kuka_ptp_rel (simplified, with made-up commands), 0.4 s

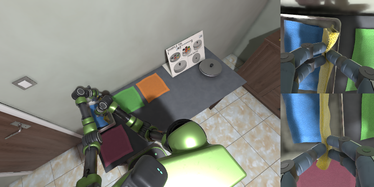R joints -26 26 92 33 -88 124, 584 88 943, 14 5 -99, -5 -100 -6, 0, tips 0 -10 145, 12 8 147, -12 7 145. L joints -6 45 58 40 -91 95, 751 78 943, 17 -2 -98, -5 -100 1, 0, tips 0 7 144, 12 -10 145, -12 -8 146. Torso joints 614. Base. Camera 72 -84 1980, 44 -15 -89, -50 -86 -10

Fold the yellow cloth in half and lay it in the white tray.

R: PTP_REL {A1 -1.85, A2 0.28, A3 -5.30, A4 -0.63, A5 4.84, A6 -1.24}
R: GRIP(0.0)
L: PTP_REL {A1 1.58, A2 -0.49, A3 -3.77, A4 0.03, A5 2.13, A6 -3.98}
